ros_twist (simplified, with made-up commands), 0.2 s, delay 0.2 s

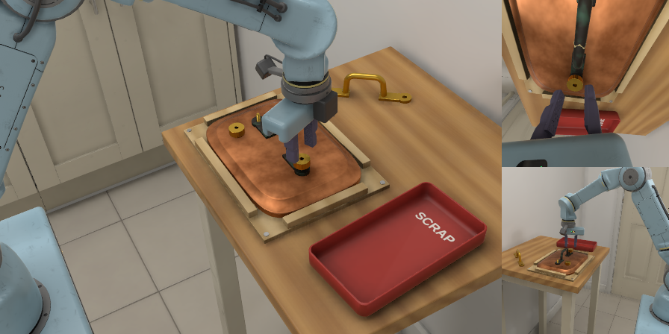R 570 -86 76, 0 0 -100, 92 39 0, 33. Camera 198 -744 709, 29 69 -67, 89 -45 -8

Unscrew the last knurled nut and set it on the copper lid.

twist: {linear: {x: -0.014, y: -0.030, z: 0.000}, angular: {x: -0.06, y: -0.01, z: -2.12}}
gripper: {position: 0.033}
